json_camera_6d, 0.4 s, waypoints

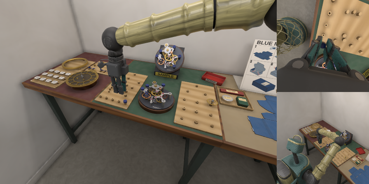R -91 -16 608, 1 80 60, 38 -56 73, 16. Base. Camera 453, 0 -79 -61
{"arm": {"position": [-0.091, -0.016, 0.608], "rotation": [-0.925, -0.218, 0.311, 0.380, -0.562, 0.735], "gripper": 0.016}, "base": [0.000, 0.000, 0.000]}

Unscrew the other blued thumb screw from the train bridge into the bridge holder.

{"arm": {"position": [-0.105, 0.013, 0.636], "rotation": [-0.927, -0.224, 0.302, 0.376, -0.562, 0.737], "gripper": 0.011}, "base": [0.000, 0.000, 0.001]}
